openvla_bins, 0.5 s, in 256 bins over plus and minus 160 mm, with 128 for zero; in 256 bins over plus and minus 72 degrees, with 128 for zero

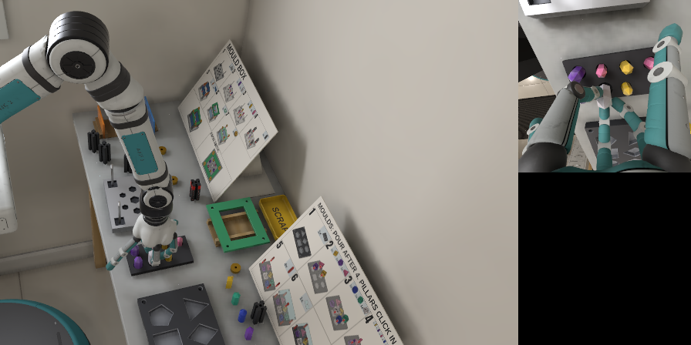R -269 207 1533, -16 68 72, 74 56 -37, 19, tips 0 -17 146, 105 -34 136, 11 14 146, -10 14 146, -110 -36 132. Base. Camera 1335, 15 -68 -72

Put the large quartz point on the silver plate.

127 66 98 131 117 116 6 128 128 128 125 129 131 127 128 128 128 128 128 134 130 133 128 128 128
